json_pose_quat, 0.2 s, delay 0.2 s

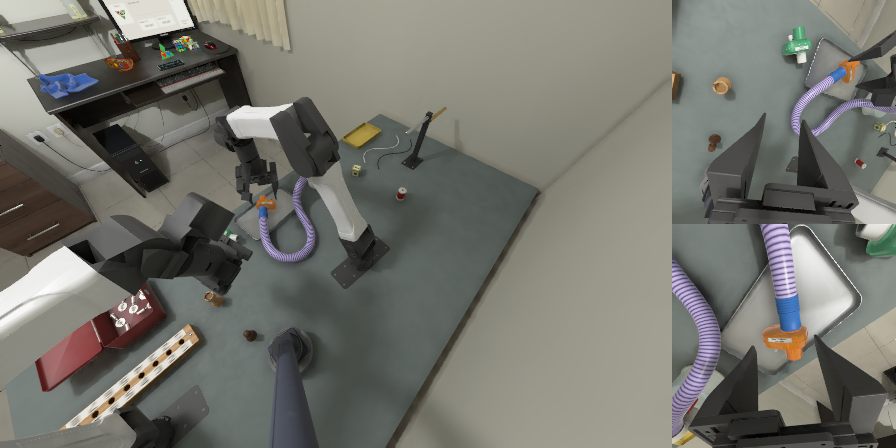R 410 -189 70, 0 -1 -100, 46 89 -1, 75. L 247 3 181, 31 -23 -92, 27 -91 32, 45. Camera -107 -47 633, 42 -37 -83, -66 -75 0
{"right": {"position": [0.410, -0.189, 0.070], "rotation": [0.000, 0.239, 0.971, -0.006], "gripper": 0.075}, "left": {"position": [0.247, 0.003, 0.181], "rotation": [0.141, 0.967, 0.160, 0.138], "gripper": 0.045}}

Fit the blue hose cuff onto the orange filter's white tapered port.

{"right": {"position": [0.386, -0.195, 0.088], "rotation": [-0.002, 0.239, 0.971, -0.007]}, "left": {"position": [0.247, 0.002, 0.181]}}
